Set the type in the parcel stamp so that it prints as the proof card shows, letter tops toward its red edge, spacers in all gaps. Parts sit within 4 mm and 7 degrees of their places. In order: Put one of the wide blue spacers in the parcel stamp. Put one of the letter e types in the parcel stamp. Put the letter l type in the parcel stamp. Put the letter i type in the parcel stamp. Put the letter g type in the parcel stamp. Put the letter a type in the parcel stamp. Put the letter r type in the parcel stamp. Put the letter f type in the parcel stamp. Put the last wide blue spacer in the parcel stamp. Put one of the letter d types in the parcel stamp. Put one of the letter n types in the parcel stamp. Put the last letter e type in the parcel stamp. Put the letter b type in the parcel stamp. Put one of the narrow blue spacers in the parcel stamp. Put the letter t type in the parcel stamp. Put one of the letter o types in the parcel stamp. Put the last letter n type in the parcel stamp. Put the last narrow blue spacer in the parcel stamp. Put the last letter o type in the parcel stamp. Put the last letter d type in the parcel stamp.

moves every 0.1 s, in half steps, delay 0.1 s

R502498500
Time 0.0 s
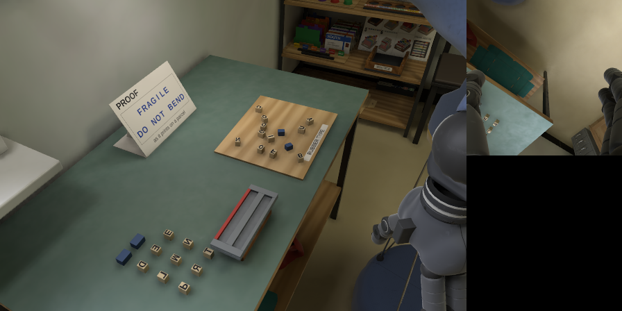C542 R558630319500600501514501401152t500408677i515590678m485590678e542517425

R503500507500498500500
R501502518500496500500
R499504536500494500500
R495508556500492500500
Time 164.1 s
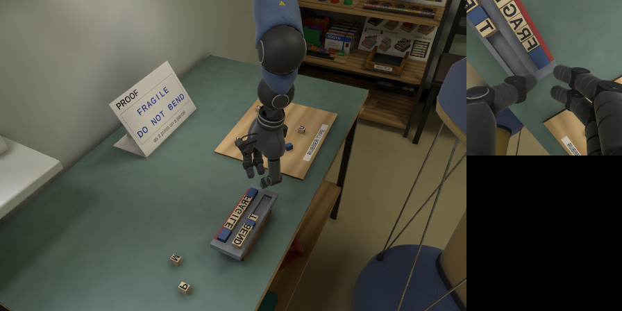C542 R510672423489599507456489589019t500479676i515521678m485520678e515535509

R517498615499516496500
R516498617498518498500e550508624
R515498615500516498500e553506616
R515498615501516496500e559510615
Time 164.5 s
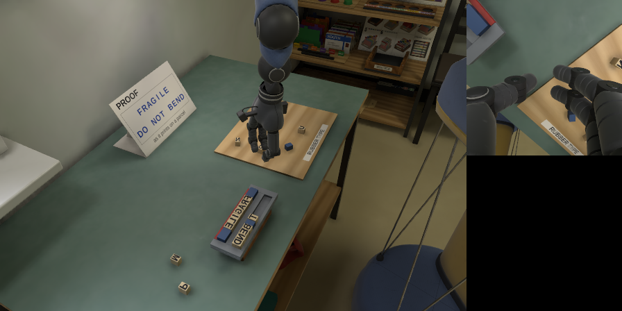C542 R513672449492599506467492594019t500479676i515521678m485520678e524537536

R515498613499516496500e567516617
R515500615498518498500e577520621
R515500615498516498500e582522613
R517504615500516498500e585528608
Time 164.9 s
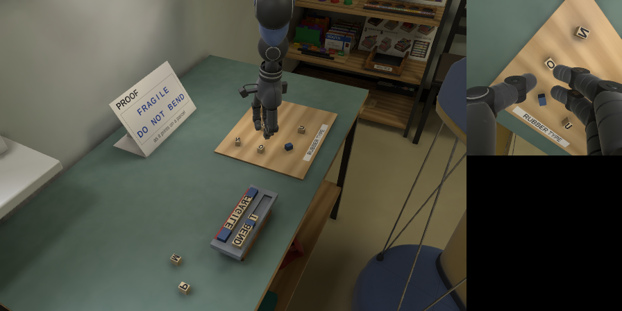C542 R516672476495600505480494598019t500479676i515521678m485520678e543541567

R517506615498516498500e594534606
R515512613498516498500e595536598
R514518607498514498500e592538585
R514524598500514498500
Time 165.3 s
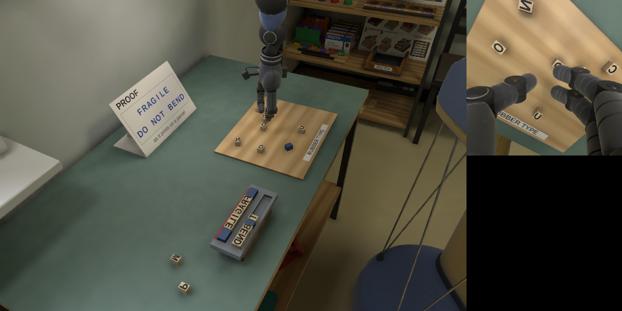C542 R519675498497600503489496599019t500479676i515521678m485520678e558546584

R510528575500510500500
R508532554500508500500
R505528529
R504520511
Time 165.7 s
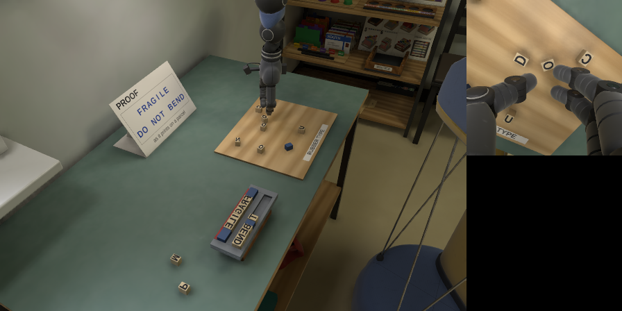C542 R521682514498600502497498600019t500479676i515521678m485520678e574554597

R502508500502500500500e498514500
R502500498e500512500
hold
hold
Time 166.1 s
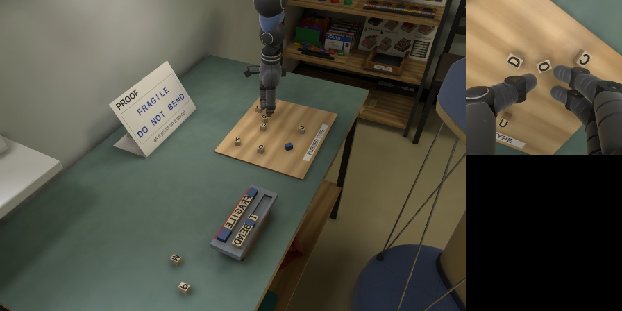C542 R521684514499600503497497600019t500479676i515521678m485520678e573556597

hold
hold
R496510499t500497500i500502499m500503500
R492522498
R494526499i500502500
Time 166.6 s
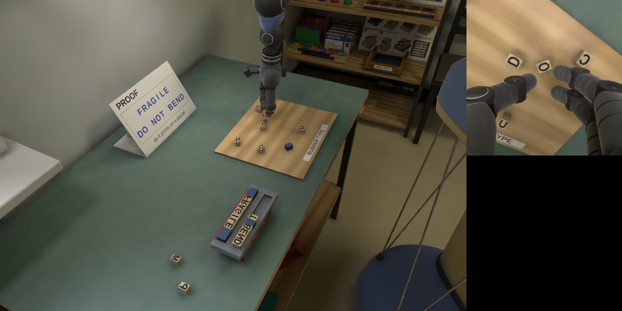C542 R521684514498600503497497600021t500478677i515521678m485521678e573556596

R498522500e500524502
R502516498e503526505
R502510498e507522507
Re504514503
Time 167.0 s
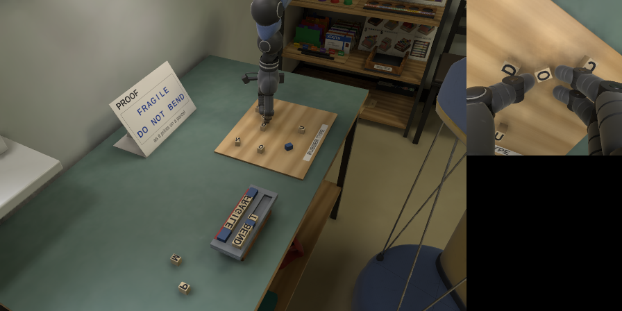C542 R520690514499600503497497600025t500476677i515523678m485523678e572560596

hold
hold
hold
Rt500505500i500495500m500496500
hold
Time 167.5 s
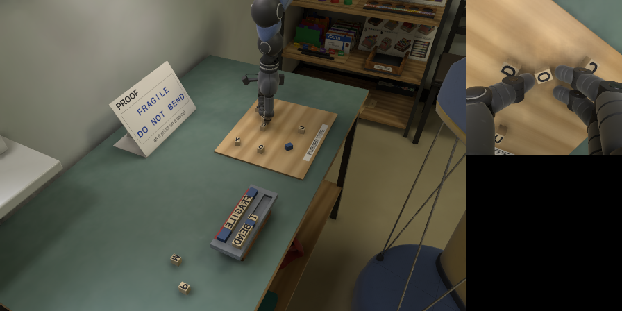C542 R520691514498600503497497600025t500476677i515523678m485523678e572561596

Rt500505500i500495500m500496500
Rt500501500i500499500m500496500
Rm500496501
Rt500503499i500497499m500499500
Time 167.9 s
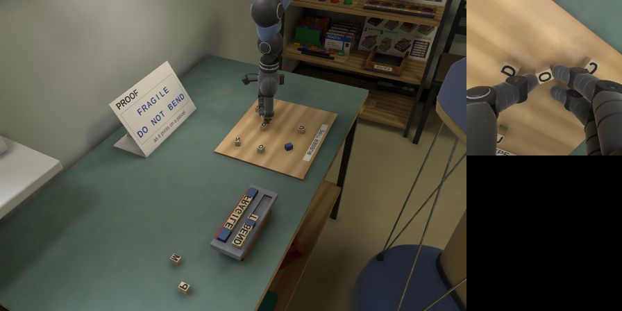C542 R520691514498600503497497600017t500480677i515519679m485518678e572561596

Rt500508497i500493498m500497498
Rt500512496i500490497m500495497
R502494498t500511496m500495498
R502488498i500488496m500496499
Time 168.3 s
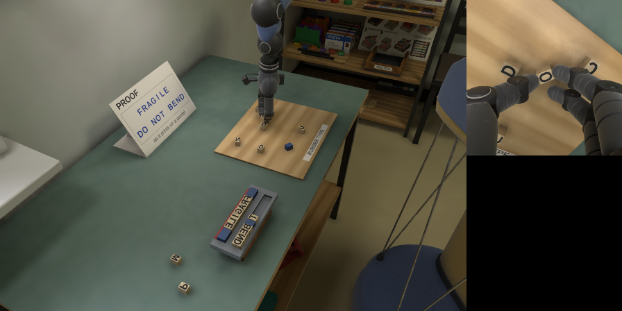C542 R520691514498600503497497600012t500483676i515519679m485514676e572561596

R502476498i500486495m500497499
R502466498
R501458494502498500500t500509497
R499452485502494500500
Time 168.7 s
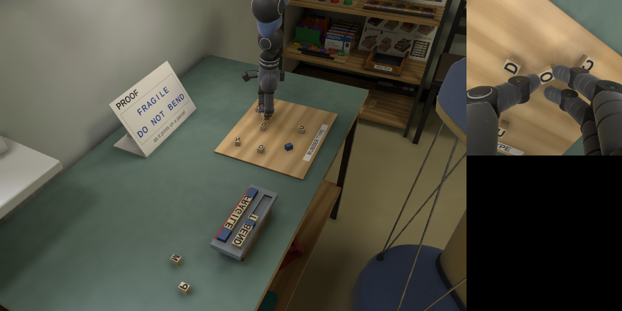C542 R520687514498600503497497600009t500484676i515520679m485510675e573560597

R499450463504490501500
R496450434504488501500e448466462
R491456407506486503500e421456436
R491464386506484503500
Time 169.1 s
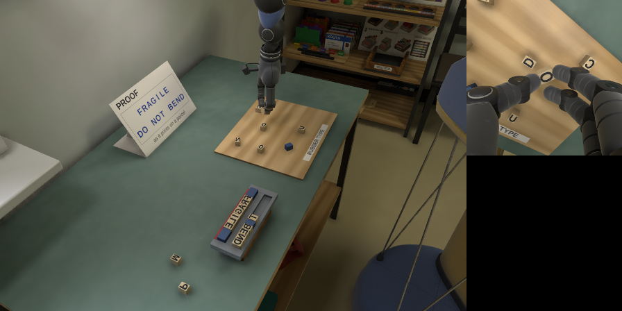C542 R519677507497600504490495599009t500484676i515520679m485510675e567555593

R493474377506482503500
R491482374506482503500e398470393
R491488374506482503500e401472381
R490490372505480505500e409480381
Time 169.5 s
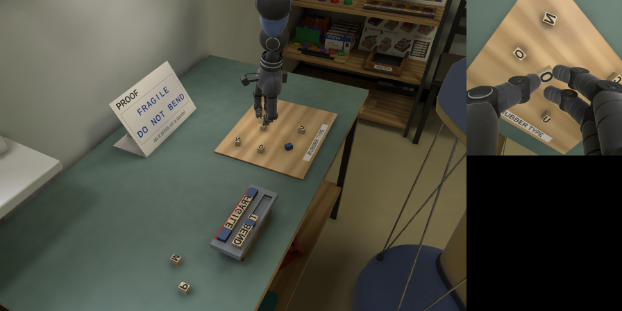C542 R516671482494599509478490597009t500484676i515520679m485510675e545546571

R490494372503480505500e419486379
R492496372503482505500e428490378
R492496372503482505500e435492371
R492496372503482505500e443496371
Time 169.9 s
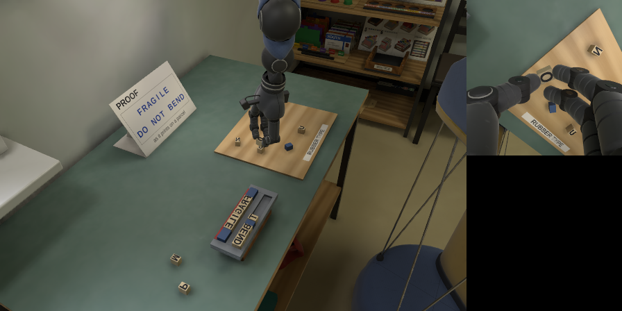C542 R513671451489599512464485592009t500484676i515520679m485510675e522541535

R490496372503482507500e451496373
R490498374503482507500e459502372
R491498374503482507500e467502376
R492498382501484504500e477502386
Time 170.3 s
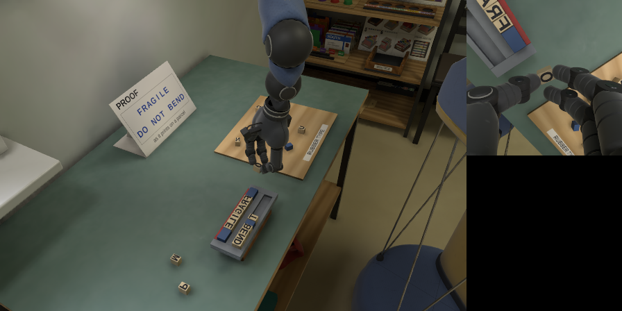C542 R511671424483598513453481586009t500484676i515520679m485510675e513540506

R494500395501486504500e486488393
R494502415501488504500e498466404
R497506442499492504500e501478433
R500510467e498502469
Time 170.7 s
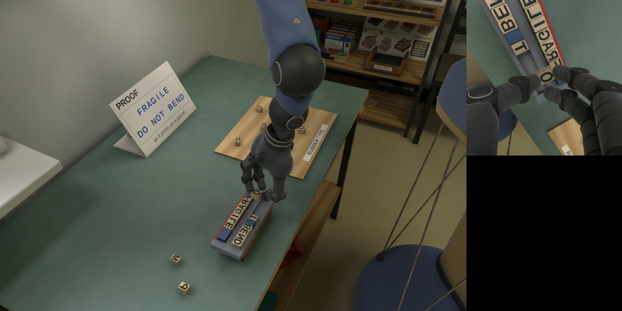C542 R509671403480597513445478581009t500484676i515520679m485510675e511535484

R499508485
R499504496
hold
hold
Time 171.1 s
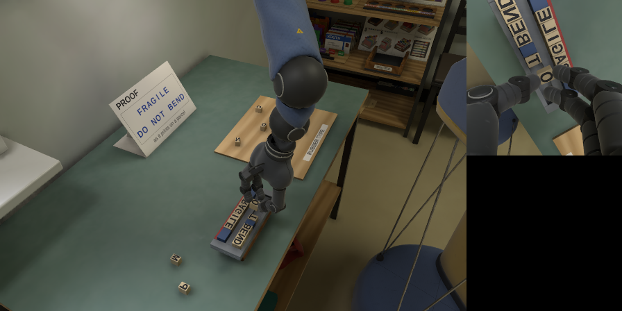C542 R508673401479597512445478580009t500484676i515520679m485510675e511536483

hold
R507508495500502502500
R510518492499502504500t500508497i500485494
R507520493
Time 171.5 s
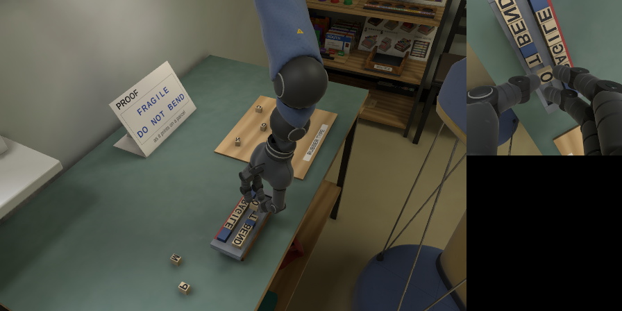C542 R508674400479597512445478581009t500484676i515520679m485510675e511537482

R503512494
R503508496
R505508497
R507508497
